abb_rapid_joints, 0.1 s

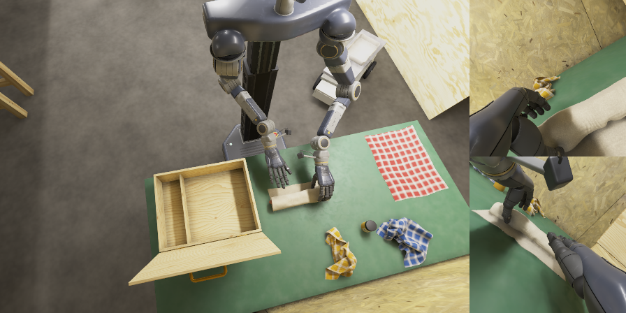R joints 19 -21 -41 98 -50 -30 43, 420 -48 870, 37 2 -93, 93 4 37, 30, tips 56 104 74, 27 144 97, 4 153 102, -17 145 97, -40 123 85. L joints 55 32 -103 83 -33 -34 86, 566 98 888, 46 -17 -87, -88 0 -47, 64, tips 15 -7 125, 21 -86 126, 4 -86 125, -12 -87 122, -28 -89 109. Torso joints 696. Base. Camera 774 -347 2060, -38 9 -92, 23 97 0
T_ROB_R: MoveAbsJ [18.5,-21.4,-41.2,98.3,-50.2,-29.7,43.4], vmax, fine, tool0;
T_ROB_R: g_MoveTo 29.6;
T_ROB_R: Set_thumb [55.6,103.8,74.4];
T_ROB_R: Set_index [26.8,143.7,97.1];
T_ROB_R: Set_middle [4.4,153.1,101.8];
T_ROB_R: Set_ring [-17.5,145.1,97.4];
T_ROB_R: Set_little [-40.0,123.0,85.3];
T_ROB_L: MoveAbsJ [54.8,32.1,-102.8,82.6,-33.4,-33.6,86.1], vmax, fine, tool0;
T_ROB_L: g_MoveTo 63.8;
T_ROB_L: Set_thumb [15.0,-7.5,124.6];
T_ROB_L: Set_index [21.0,-86.3,125.5];
T_ROB_L: Set_middle [4.2,-86.4,125.1];
T_ROB_L: Set_ring [-12.3,-86.6,121.6];
T_ROB_L: Set_little [-27.8,-88.7,109.3];
Set_torso [695.6];
Set_base [0.0,0.0,0.0];

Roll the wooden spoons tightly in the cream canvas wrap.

T_ROB_R: MoveAbsJ [21.1,-20.2,-46.7,94.9,-55.3,-32.3,49.2], vmax, fine, tool0;
T_ROB_R: g_MoveTo 29.7;
T_ROB_R: Set_thumb [56.2,103.6,74.1];
T_ROB_R: Set_index [26.8,143.8,97.2];
T_ROB_R: Set_middle [4.4,153.3,101.7];
T_ROB_R: Set_ring [-17.4,145.3,97.1];
T_ROB_R: Set_little [-40.2,122.9,85.2];
T_ROB_L: Set_thumb [15.1,-7.5,124.6];
T_ROB_L: Set_index [21.0,-86.5,125.5];
T_ROB_L: Set_middle [4.2,-85.8,125.0];
T_ROB_L: Set_ring [-12.3,-86.8,121.6];
T_ROB_L: Set_little [-28.0,-89.0,109.0];
Set_base [0.1,0.0,0.0];
